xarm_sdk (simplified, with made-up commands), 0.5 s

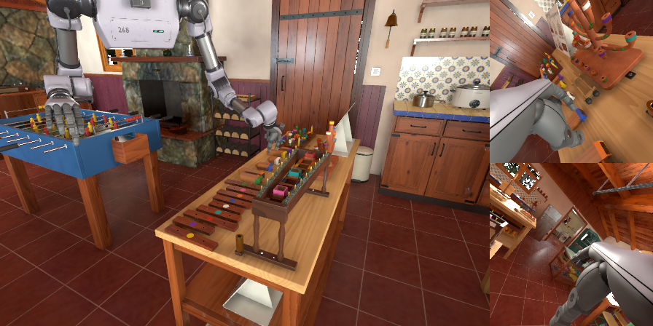R 330 -279 370, 50 -3 -87, 87 9 49, 96, tips 15 -12 123, 26 105 124, 5 106 125, -16 106 122, -40 102 103. L 236 498 157, -12 -12 -99, 41 -91 6, 24, tips 15 -19 125, 23 -74 126, 5 -43 74, -11 -40 66, -27 -38 59. Base. Camera 1176 -258 574, -78 50 -38, 54 84 -1
right.set_servo_cartesian([329.5, -279.1, 369.6, 150.4, 4.2, 93.9])
right.set_gripper_position(850)
right.move_thumb(15.0, -12.1, 123.1)
right.move_index(25.9, 105.4, 124.4)
right.move_middle(5.0, 106.3, 125.3)
right.move_ring(-16.1, 106.2, 121.7)
right.move_little(-39.7, 102.0, 103.2)
left.set_servo_cartesian([235.6, 497.8, 157.5, 176.8, 9.2, 23.9])
left.set_gripper_position(213)
left.move_thumb(15.3, -19.4, 124.8)
left.move_index(22.9, -73.6, 125.8)
left.move_middle(5.0, -43.3, 74.0)
left.move_ring(-11.3, -40.2, 65.9)
left.move_little(-27.0, -37.6, 59.3)
base.move(0.0, 0.0, 0.0)

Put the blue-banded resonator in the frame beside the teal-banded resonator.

right.move_thumb(15.0, -12.0, 123.1)
right.move_ring(-16.1, 106.2, 121.8)
left.set_servo_cartesian([168.1, 544.8, 91.9, 182.2, 14.5, 37.8])
left.set_gripper_position(212)
left.move_thumb(15.4, -19.6, 124.8)
left.move_index(22.9, -73.2, 125.8)
left.move_middle(5.0, -43.3, 74.1)
left.move_ring(-11.4, -40.2, 65.4)
left.move_little(-27.2, -37.6, 58.7)
base.move(0.1, 0.2, 0.0)
